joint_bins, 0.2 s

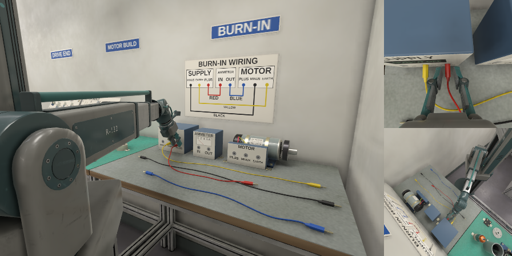R joints -73 90 103 103 -15 -58 27, 331 736 63, 36 44 -82, 77 -64 0, 25. Torso joints 545. Base. Camera 238 -257 337, 17 97 -19, 99 -17 0

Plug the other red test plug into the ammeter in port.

127 132 124 124 128 124 128 67 128 128 128 128
